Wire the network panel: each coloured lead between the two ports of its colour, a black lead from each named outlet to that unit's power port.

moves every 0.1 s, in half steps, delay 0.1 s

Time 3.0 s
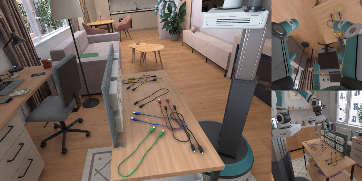C529 R555533596482598513404486474119t500429647i562480647m539553647r461553647l437480647e627413531

R483554470493552519500t500508500i489503500m493491500r507491500l511503500
R483554470491552518500t500509500i490503500m494492500r506492500l510503500
R483556470489554517500t500509500i496501500m497496500r503496500l504501500
R482558468489552519500t500509500i496501500m498497500r502497500l504501500
R481562465490552522500t500509500
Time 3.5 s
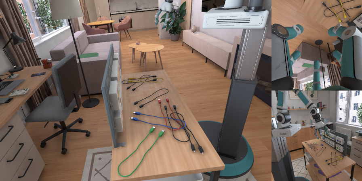C529 R550548587474595517408470525092t500442647i550484647m531542647r469542647l450484647e621414534

R479564463492550523500t500504500
R477574458497536526500t500503499i495502499m497496499r503496499l505502499
R476582455504522529500i499500500m500499500r501500500l501500500
R477576458499528527500t500501500
R478568462487540525500r499501500
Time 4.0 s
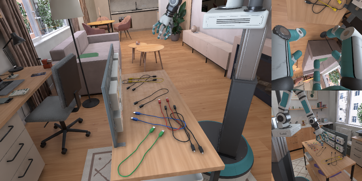C529 R543567577460588526432452555084t500449646i547485647m529540647r471540647l453485647e606419540

R479566465478546524500i501500500m500501500l499500500
R481568465476548525500
R481568465478546526500
R481568465477544528500
R482568468475544529500
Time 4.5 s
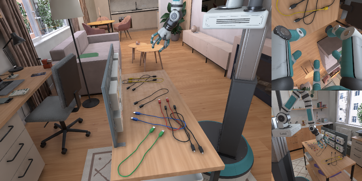C529 R536583568453583529469454583085t500449647i548485647m529541647r470540647l452484647e584432543

R484568469475542529500
R482568468475542529500
R484568469472540530500
R485566471471538532500
R486566474471538532500
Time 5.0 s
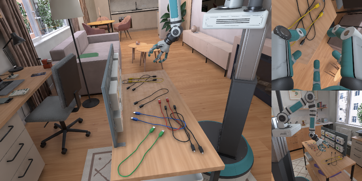C529 R530603558442575531521477595085t500449647i548485647m529541647r470541647l452484647e564453541

R487566476471536534500
R489564477472534537500
R490562479470532536500
R492560482471528534500
R496558488480520525500
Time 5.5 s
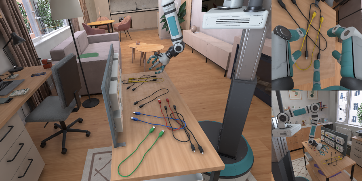C529 R525620552430563533552514584085t500449647i548485647m529541647r470541647l452485647e552480535

R498552493490510511500
R499532496496502505500
hold
hold
hold
